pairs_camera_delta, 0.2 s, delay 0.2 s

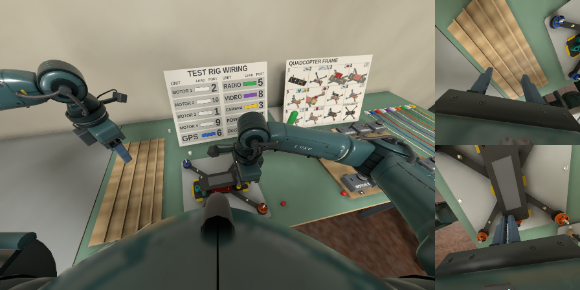R 73 108 460, 0 67 74, -16 -73 66, 5. L -286 21 425, 0 66 75, 81 44 -38, 62. Base. Head 0 48. Camera 479, 0 -67 -74

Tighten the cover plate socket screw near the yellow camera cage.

R: rotation rx=+0.0 ry=-21.3 rz=-23.6 grip=+15 | L: position x=+0 y=+0 z=+0 | base forward=+0 left=+0 turn_left=+0.0
